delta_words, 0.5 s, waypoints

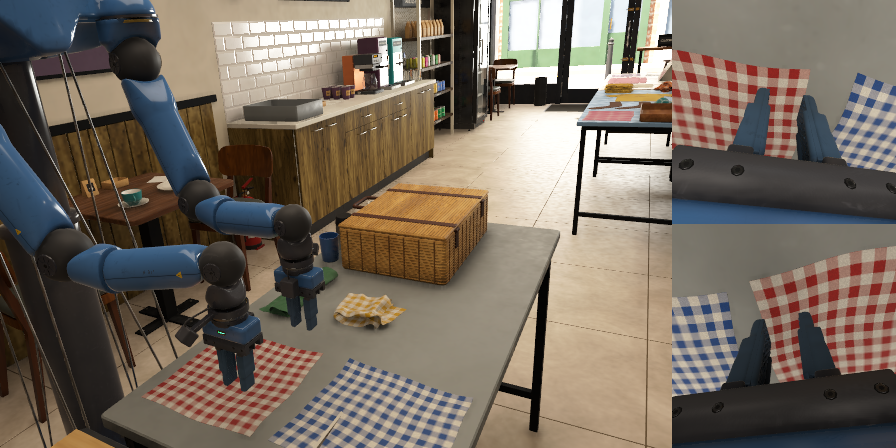R -217 563 769, -2 100 -2, -87 0 49, 29. L -112 567 963, 0 100 -1, 87 0 -49, 29. Base. Camera 1451, -3 34 94, 100 7 0

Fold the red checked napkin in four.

R right 5 down 53 near 26 tipnear 1 tipleft 1 L right 8 down 49 near 7 tipaway 0 B500500500
